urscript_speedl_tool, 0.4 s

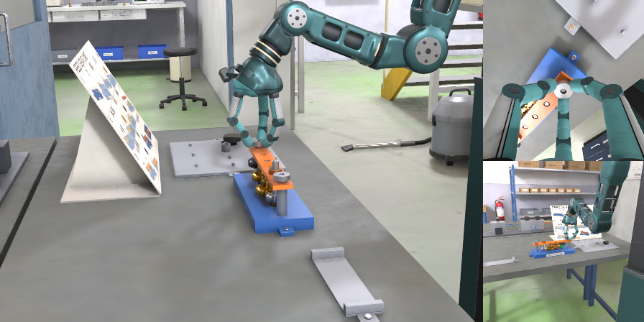R 26 331 1293, -1 100 0, 96 1 29, 22, tips 0 -20 152, 17 10 151, -16 9 151. Camera 429, -1 28 96, 100 2 0

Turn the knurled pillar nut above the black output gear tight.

speedl(in_tool([0.000, 0.000, 0.000, -0.01, 0.00, -0.07]), a=5)
rq_move(242)
set_thumb([0.000, -0.022, 0.012])
set_index([0.027, 0.013, 0.015])
set_middle([-0.024, 0.013, 0.014])
